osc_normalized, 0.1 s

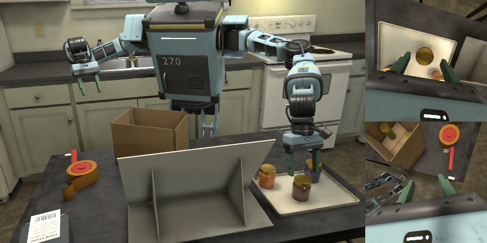R 427 -307 1023, 27 37 -89, 82 -58 1, 60. L 576 558 859, 21 12 -97, 50 -87 0, 76. Base. Camera 1418 447 1362, -87 -30 -39, -31 95 -3

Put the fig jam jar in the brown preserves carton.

[0.000, 0.000, 0.000, 0.000, 0.000, 0.000, -0.09, -0.001, -0.002, -0.055, 0.000, 0.000, 0.000, -0.38, 0.000, 0.000, 0.000]
